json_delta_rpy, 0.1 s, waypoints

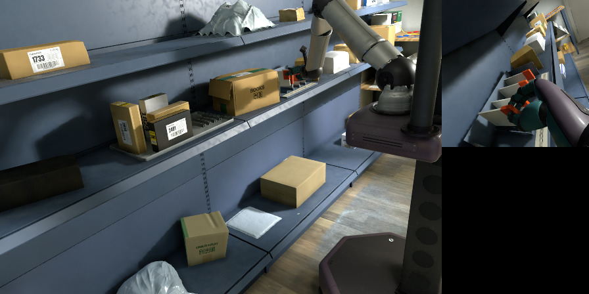R 677 -342 901, 96 1 -30, 1 -100 0, 6, tips 15 37 124, 24 58 125, 6 58 125, -10 43 56, -22 42 51. Base. Camera -293 1108 1258, 67 -64 -39, -72 -69 -10

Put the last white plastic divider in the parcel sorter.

{"arm": {"position": {"x": 8.7, "y": -1.4, "z": 0.9}, "rotation": {"roll": 0.1, "pitch": 0.1, "yaw": 0.1}, "grip": 0.00, "thumb": {"thumb_x": 3.0, "thumb_y": 20.5, "thumb_z": -7.9}, "index": {"index_x": -2.1, "index_y": -10.6, "index_z": -3.9}, "middle": {"middle_x": -0.7, "middle_y": -9.2, "middle_z": -4.2}, "ring": {"ring_x": -0.1, "ring_y": -0.6, "ring_z": 0.2}, "little": {"little_x": 0.8, "little_y": -0.8, "little_z": 0.7}}, "base": {"forward": 0.4, "left": 0.6, "turn_left": 0.0}}
